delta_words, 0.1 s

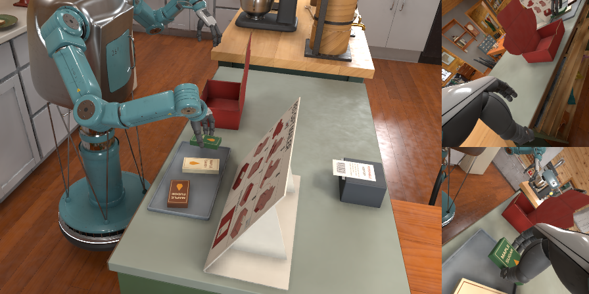R -24 675 1054, 16 99 2, 28 -6 96, 45, tips 15 16 125, 22 75 125, 4 76 125. L -37 597 1735, 0 100 0, -79 0 61, 75, tips 15 -2 124, 21 -92 126, 4 -92 125. Base. Camera 739, 2 56 83, 100 -4 0

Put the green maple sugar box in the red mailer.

R right 2 up 40 away 19 tipaway 0 close 15t501513499i500493499m500495499 Lm500500500
